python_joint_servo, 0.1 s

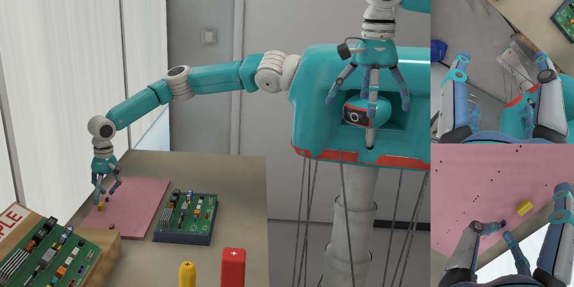R joints -31 75 10 65 -91 67 -138, 139 -774 899, 0 0 -100, 15 -99 0, 9, tips 0 -12 122, 94 0 110, 0 10 121, -94 0 110. L joints 118 22 -69 81 -63 98 -2, 349 -56 1304, 0 0 -100, 0 -100 0, 126, tips 0 73 123, 73 0 123, 0 -73 123, -73 0 123. Torso joints 569. Base. Camera 1194 -164 1512, -91 -22 -35, -24 97 2
right.servo_j([-0.546, 1.312, 0.182, 1.132, -1.595, 1.176, -2.402])
right.gripper.move(0.009)
right.move_thumb(0.000, -0.012, 0.122)
right.move_index(0.094, 0.000, 0.110)
right.move_middle(0.000, 0.010, 0.121)
right.move_ring(-0.094, 0.000, 0.110)
left.servo_j([2.058, 0.381, -1.198, 1.406, -1.099, 1.714, -0.042])
left.gripper.move(0.126)
left.move_thumb(0.000, 0.073, 0.123)
left.move_index(0.073, 0.000, 0.123)
left.move_middle(0.000, -0.073, 0.123)
left.move_ring(-0.073, 0.000, 0.123)
torso.move(0.569)
base.move(0.000, 0.000, 0.000)

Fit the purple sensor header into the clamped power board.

right.servo_j([-0.521, 1.303, 0.162, 1.108, -1.606, 1.169, -2.413])
right.gripper.move(0.015)
right.move_thumb(0.000, -0.014, 0.123)
right.move_index(0.096, 0.000, 0.108)
right.move_middle(0.000, 0.014, 0.123)
right.move_ring(-0.096, 0.000, 0.109)
